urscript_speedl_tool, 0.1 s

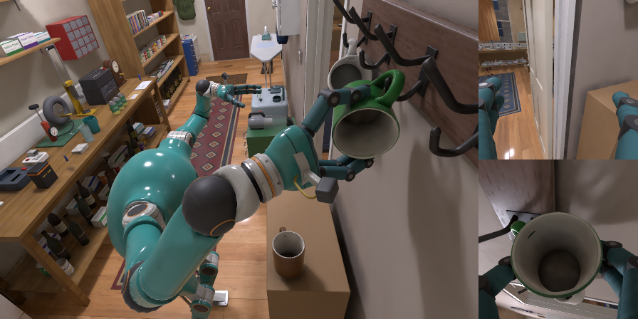R 148 204 330, 90 -16 41, 20 98 -6, 69, tips 0 -45 145, 12 41 146, -12 42 146. L -8 465 1042, 87 7 -49, -49 3 -87, 126, tips 0 75 145, 12 -74 147, -12 -74 147. Camera 1784, -7 60 80, 99 11 0

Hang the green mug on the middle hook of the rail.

speedl(in_tool([0.024, 0.028, 0.016, -0.01, -0.14, -0.34]), a=5) # right
rq_move(145) # right
set_thumb([0.000, 0.000, 0.000]) # right
set_index([0.000, 0.000, 0.000]) # right
set_middle([0.000, 0.000, 0.000]) # right
speedl(in_tool([0.000, 0.000, 0.000, 0.00, 0.00, 0.00]), a=5) # left
rq_move(0) # left
set_thumb([0.000, 0.000, 0.000]) # left
set_index([0.000, 0.000, 0.000]) # left
set_middle([0.000, 0.000, 0.000]) # left
